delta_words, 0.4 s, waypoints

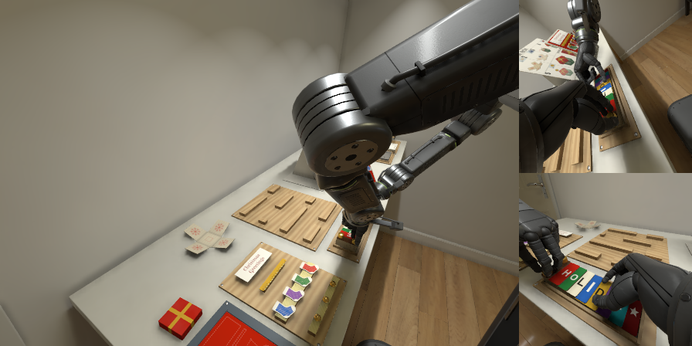R 323 461 644, -28 77 -58, -91 -2 41, 14, tips 14 20 105, 13 58 105, 5 36 62, -8 34 55, -17 33 50. L 280 444 538, 1 100 3, -37 3 -93, 12, tips 18 -27 104, 20 -51 105, 5 -52 105, -8 -34 48, -18 -34 44. Base. Camera 1296, 1 42 91, 100 -2 0

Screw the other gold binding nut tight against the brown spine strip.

R down 5 near 1 tipaway 0 open 5t489495500i499501500m499500500r500500500l500500500 L left 8 up 11 away 4 ccw 21 open 10t496504500i500495500m500495500r500500505l500500503
